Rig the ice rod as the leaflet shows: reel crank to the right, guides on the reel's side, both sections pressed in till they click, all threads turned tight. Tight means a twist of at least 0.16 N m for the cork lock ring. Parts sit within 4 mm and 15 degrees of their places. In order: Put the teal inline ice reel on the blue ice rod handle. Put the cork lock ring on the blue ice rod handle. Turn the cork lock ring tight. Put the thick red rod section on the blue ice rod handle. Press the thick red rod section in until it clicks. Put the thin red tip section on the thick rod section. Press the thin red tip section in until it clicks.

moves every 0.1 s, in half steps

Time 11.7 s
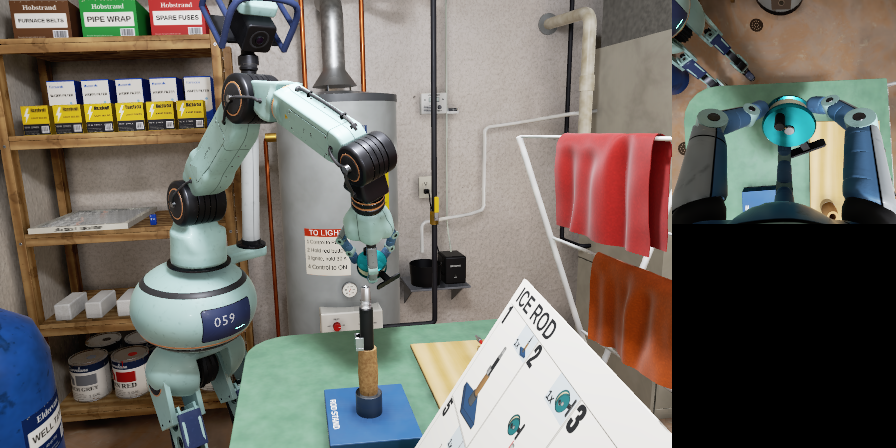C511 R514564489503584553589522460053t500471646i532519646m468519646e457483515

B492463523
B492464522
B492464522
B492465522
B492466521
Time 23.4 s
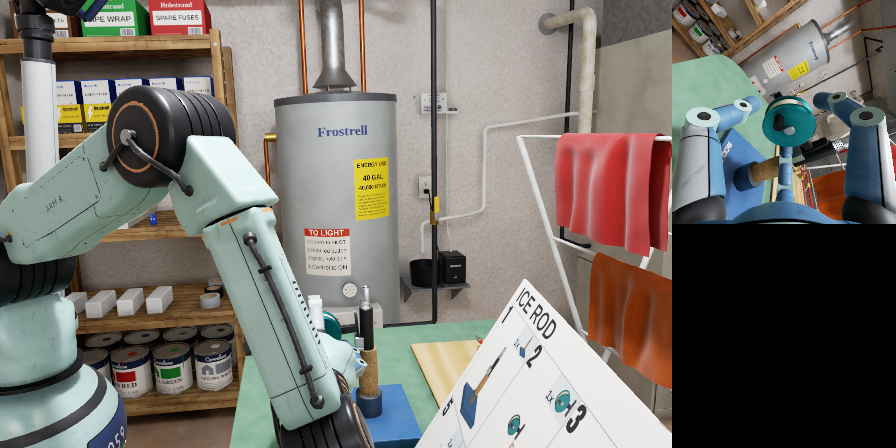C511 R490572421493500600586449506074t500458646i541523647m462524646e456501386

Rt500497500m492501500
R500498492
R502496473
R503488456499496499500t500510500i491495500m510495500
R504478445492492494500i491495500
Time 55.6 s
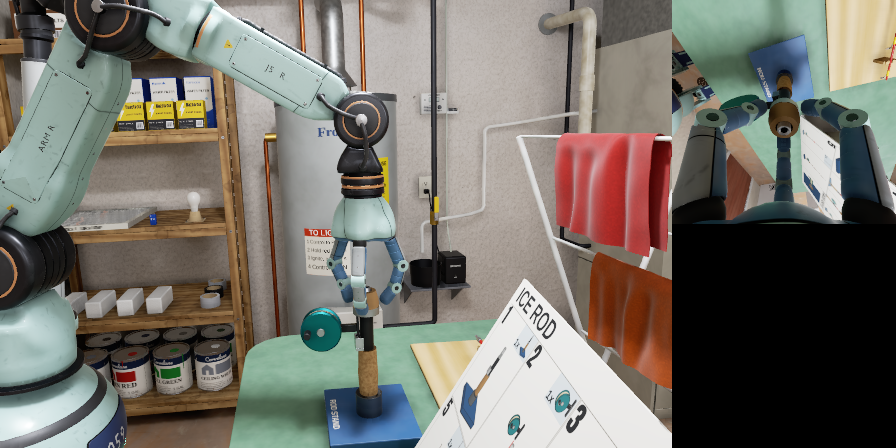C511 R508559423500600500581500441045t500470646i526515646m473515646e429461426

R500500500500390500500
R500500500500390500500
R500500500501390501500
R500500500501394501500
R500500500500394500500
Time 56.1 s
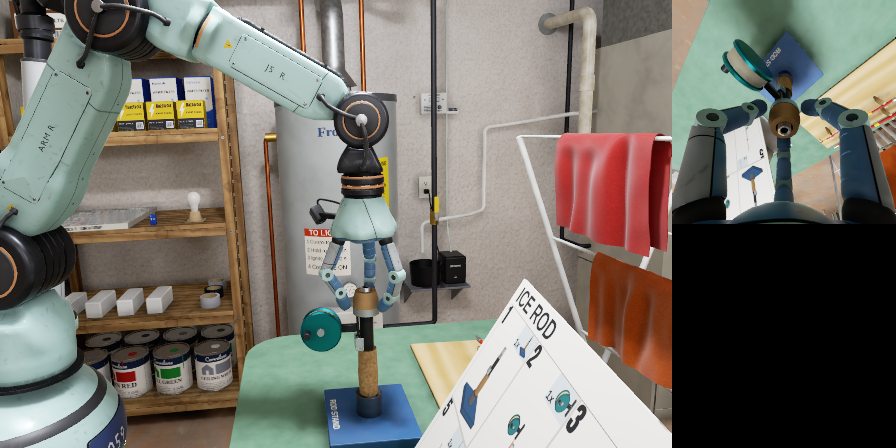C511 R508559423500600500592500540045t500470646i526515646m473515646e429461426

R500500500500392500500
R500500500500392500500
R500500500500390500500
R500500500500390500500
R500500500500392500500
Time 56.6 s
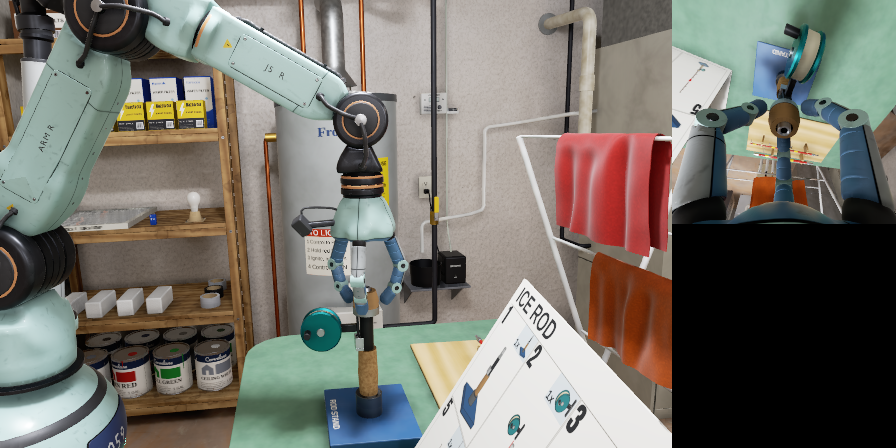C511 R508559423500600500522500598045t500470646i526515646m473515646e429460426

R500500500500390500500
R500500500500392500500
R500500500500392500500
R500500500500400500500t500504500i496498500m504498500
R500500500500438500500
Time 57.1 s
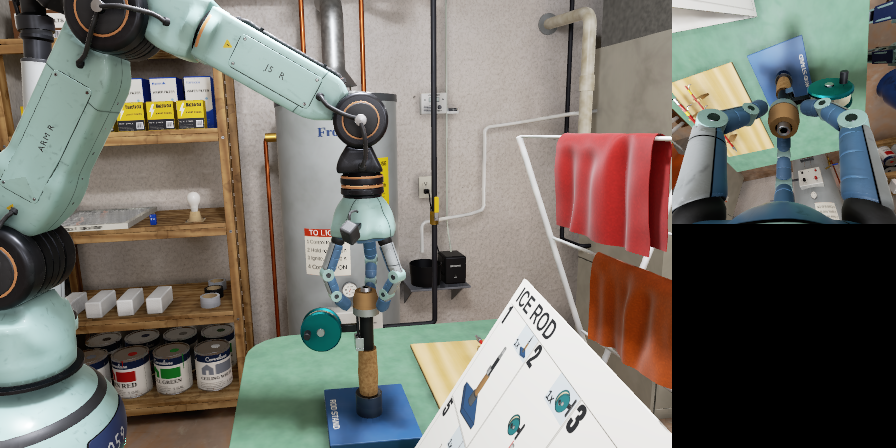C511 R508559423500600500425500566041t500472646i525514646m475514646e429460426

Rt500504500i496498500m504498500
Rt500504500i496498500m504498500
R500500500500508500500t500504500i496498500m504498500
R500500500500546500500t500504500i496498500m501499500
R500500500500586500500t500502499i498499499m503498499
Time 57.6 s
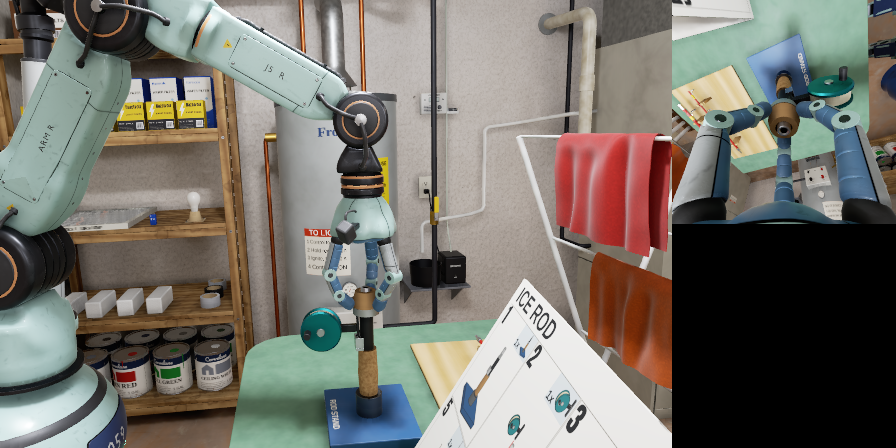C511 R508559423500600500440500580033t500476647i521512647m478513647e429460426

R500500500500606500500t500506497i491495496m509494496
R500500500500608500500t500511495i485492493m515490493
R500500500500608500500t500513495i483491492m516489492
R500500500500610500500i484492492
R500500500500608500500m515490492
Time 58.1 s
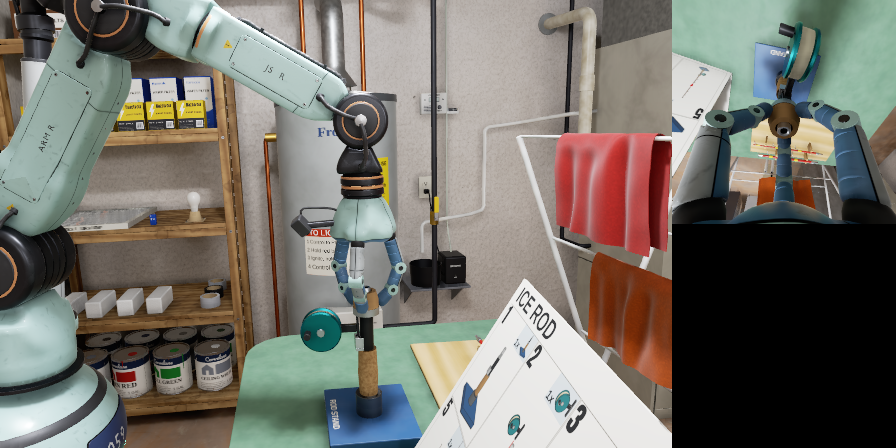C511 R508559423500600500538500593030t500477646i520511646m480512646e429460426

R500500500500610500500
R500500500500608500500
R500498500500610500500
R500498500500608500500
R500500500500610500500
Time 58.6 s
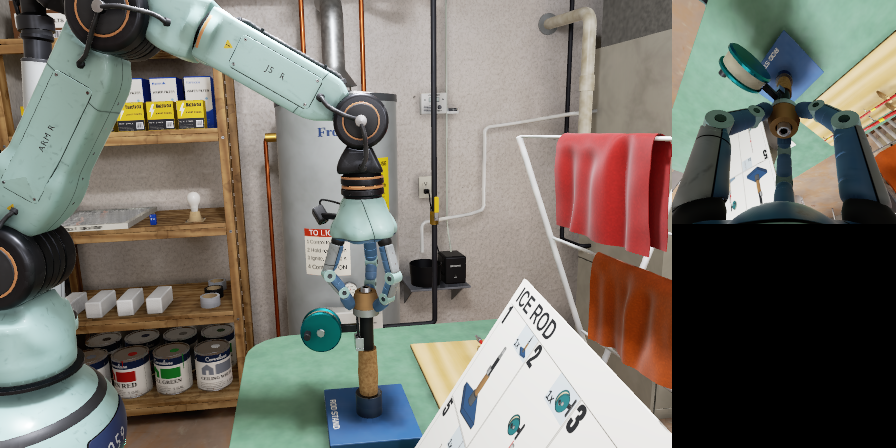C511 R508559423500600500599500514030t500477646i520511646m480512646e429461426

R499500499500610500500
R499498499500608500500
R500498500500608500500
R500500500500608500500i483493492m515489492
R499500499500610500500
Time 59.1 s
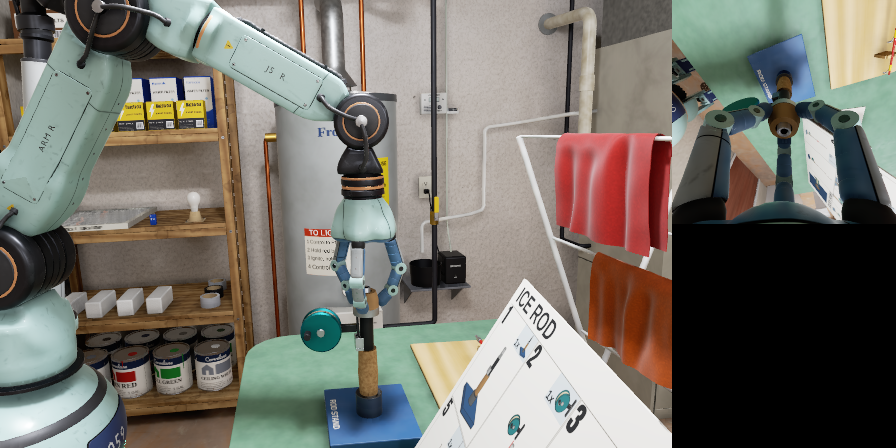C511 R508559423500600500570500429030t500477646i520511646m480512646e430461426

R499498499500608500500
R499498499500608500500
R499498499500608500500
R499498499499610501500
R500500500499610501500
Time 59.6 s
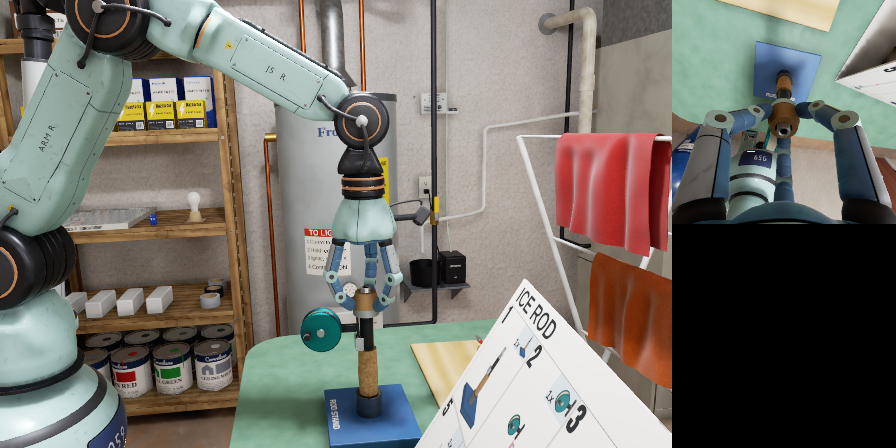C511 R508559423500600500474500403030t500477646i520511646m480511646e430461426

R500498500499608499500
R499498499499608499500
R500500500500608500500
R500498500500600500500
R500498500499564501500
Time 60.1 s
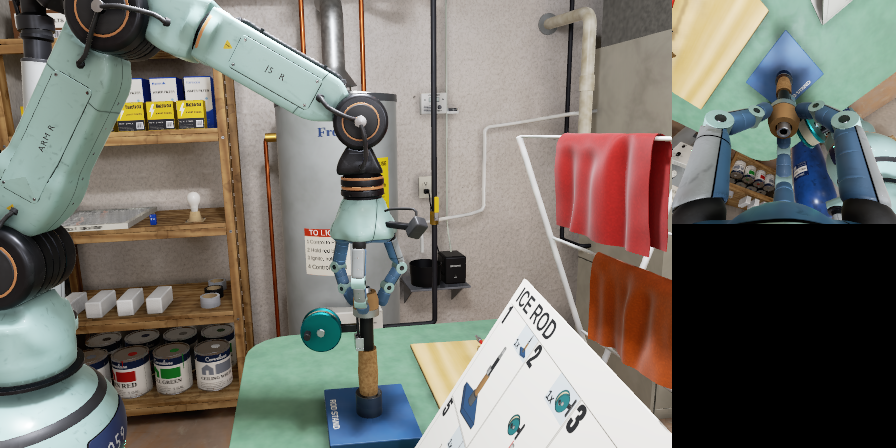C511 R508559423501600500403501476030t500477646i520512646m479511646e429461426

hold
R500498500500504500500
hold
Rt500509497i488494495m512492495
Rt500503499i496498499m504497499
Rt500499500i501501500m499500500
Rt500497500i503502500m498501500
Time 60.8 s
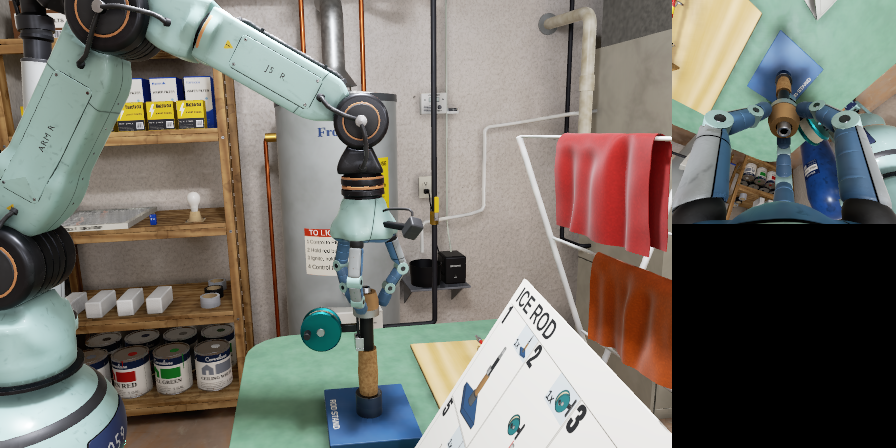C511 R508559423500600500402500481034t500475647i521512647m478512647e430461426

R499500499500492500500t500495500i504502500m496502500
R499500499500454500500t500495500i505503500m496503500
R500500500500412500500
R500500500500394500500i502501500
R500500500500394500500
